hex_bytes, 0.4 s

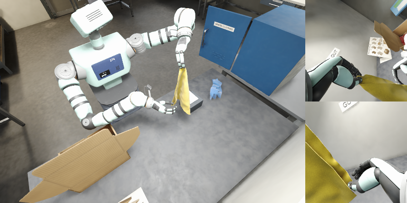R 62 672 479, 86 34 37, 40 0 -92, 16, tips 13 25 104, 18 54 105, 4 54 105. L 96 441 526, 13 91 -39, 30 34 89, 0, tips 12 -35 103, 17 -45 105, 4 -46 104. Base. Camera 925, -6 79 61, 100 7 0

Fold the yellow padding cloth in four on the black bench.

80580781A800800800CBC800800800800800800800800800800800800800800800FFF800800800800800800800800800800800800
